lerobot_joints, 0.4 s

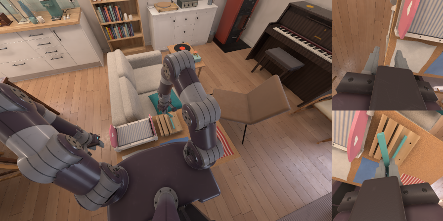R joints -8 34 22 105 0 19 -29, 417 -139 233, 0 0 -100, 59 -80 0, 11. L joints 29 35 9 132 4 4 -34, 301 323 235, -1 -1 -100, 0 -100 1, 39. Torso joints 846. Base. Camera 8 -20 947, 50 -16 -85, -30 -95 0
{"right_j1.pos": -7.9, "right_j2.pos": 33.8, "right_j3.pos": 22.1, "right_j4.pos": 105.3, "right_j5.pos": 0.0, "right_j6.pos": 18.9, "right_j7.pos": -28.5, "right_grip.pos": 12, "left_j1.pos": 29.4, "left_j2.pos": 35.3, "left_j3.pos": 9.2, "left_j4.pos": 132.5, "left_j5.pos": 4.4, "left_j6.pos": 3.5, "left_j7.pos": -33.8, "left_grip.pos": 42, "t1.pos": 846.4, "forward.pos": 0.0, "left.pos": 0.0, "turn_left.pos": 0.0}

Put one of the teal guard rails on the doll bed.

{"right_j1.pos": -17.9, "right_j2.pos": 34.5, "right_j3.pos": 19.3, "right_j4.pos": 101.2, "right_j5.pos": 0.6, "right_j6.pos": 25.2, "right_j7.pos": -35.3, "right_grip.pos": 0, "left_j1.pos": 29.4, "left_j2.pos": 35.3, "left_j3.pos": 9.2, "left_j4.pos": 132.4, "left_j5.pos": 4.5, "left_j6.pos": 3.6, "left_j7.pos": -33.9, "left_grip.pos": 42, "t1.pos": 846.4, "forward.pos": 0.0, "left.pos": 0.2, "turn_left.pos": 0.0}
